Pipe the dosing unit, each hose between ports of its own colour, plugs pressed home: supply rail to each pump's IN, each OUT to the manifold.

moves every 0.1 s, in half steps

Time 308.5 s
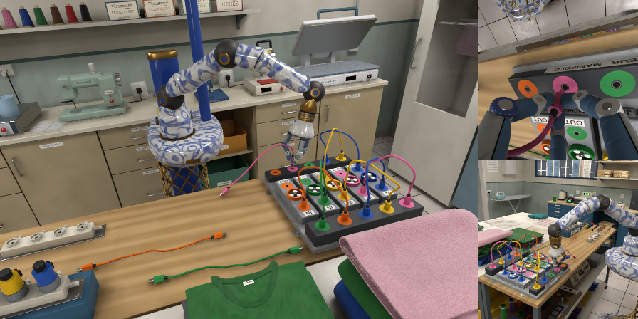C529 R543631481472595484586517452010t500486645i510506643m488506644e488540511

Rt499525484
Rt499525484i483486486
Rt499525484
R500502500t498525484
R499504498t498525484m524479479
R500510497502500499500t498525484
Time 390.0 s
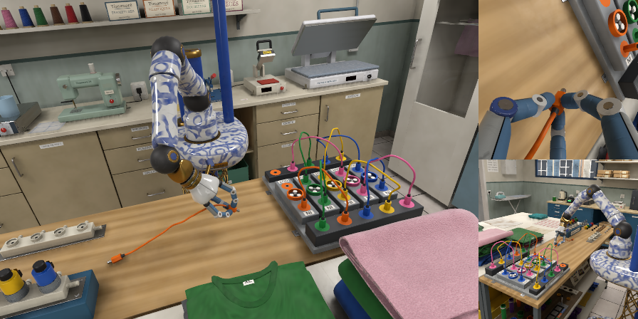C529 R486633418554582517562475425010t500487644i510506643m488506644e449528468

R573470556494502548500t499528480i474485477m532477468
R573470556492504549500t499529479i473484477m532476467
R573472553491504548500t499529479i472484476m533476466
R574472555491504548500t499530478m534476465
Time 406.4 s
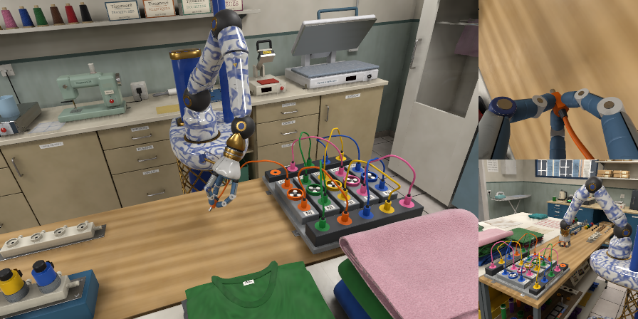C529 R473636428461585465567552552009t500488642i512506643m488506643e487515495

R516464512523532459500
R517462514524536458500
R524464519524540461500
R531470526521542466500
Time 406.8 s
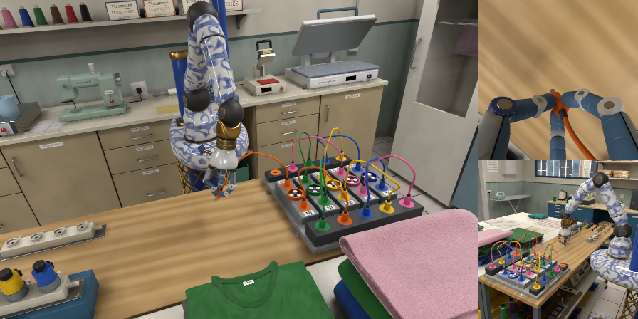C529 R477628432481597487590523538009t500488642i512506643m488506643e470510494

R541478541513546475500
R552484553506550482500
R559490562502552487500
R561492564501552492500
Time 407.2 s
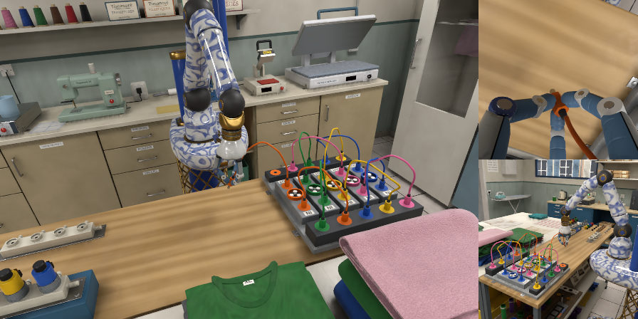C529 R487625442492600496600508506009t500488642i512506643m488506643e468507499

R561492564499552493500
R562492565501554492500
R562492565502554493500
R561494564502554493500
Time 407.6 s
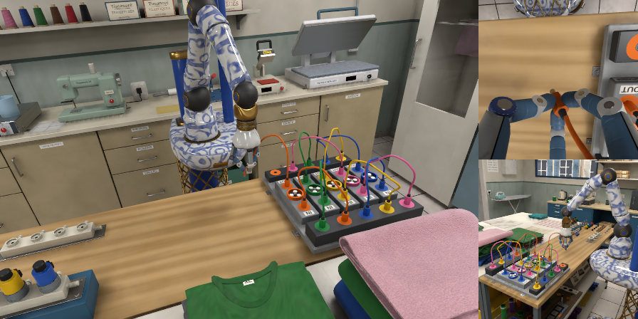C529 R500623456496600498595503468009t500488642i512506643m488506643e471504506

R558494561500554494500
R553494555498552494500
R544498544492554494500
R536500532485556495500
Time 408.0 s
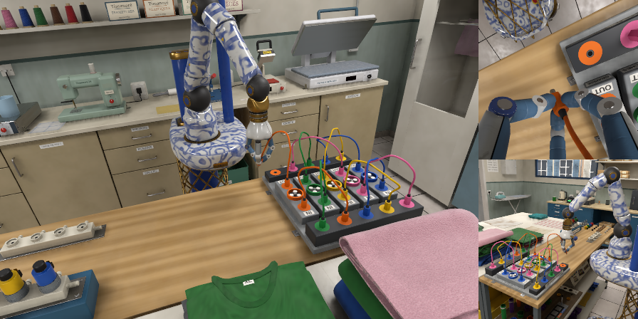C529 R511623467499600496575498434009t500488642i512506643m488506643e472503513

R531502523482556494500
R528502520481554493500
R528504520479554491500
R528504520478556490500i465482467m535485469
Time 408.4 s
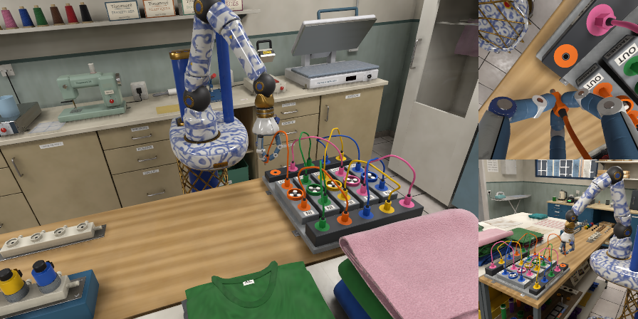C529 R517623471500599484548486414009t500488642i512506643m488506643e475502519

R528504520478556487500
R524504519480554486500
R523508517480548486500
R520516514484540488500
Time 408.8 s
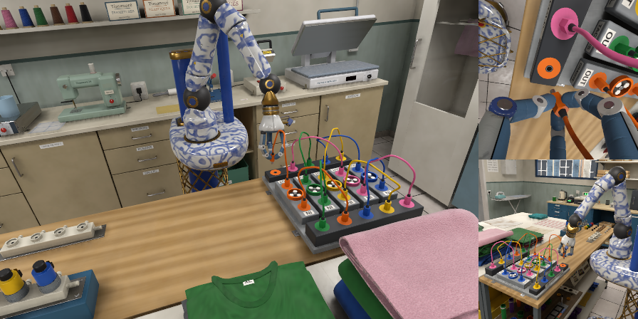C529 R523624475500595469511470405009t500488642i512506643m489506643e479503524

R514526509489526491500
R505530503495512494500
R501528502497504497500
R500520500
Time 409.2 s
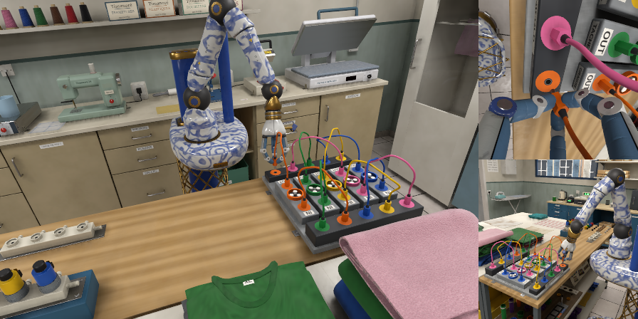C529 R525630476499593463494463407009t500488642i512506643m489506643e486506527

hold
hold
hold
R501504502
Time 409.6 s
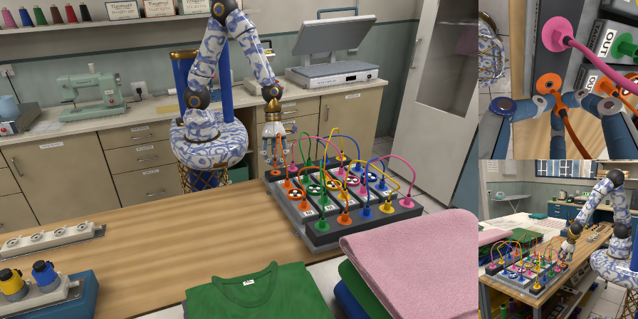C529 R525631476500593463494463407009t500488642i512506643m489506643e487506527

R501508502503500500500
R501512502
R500514500503502500500
R501514502
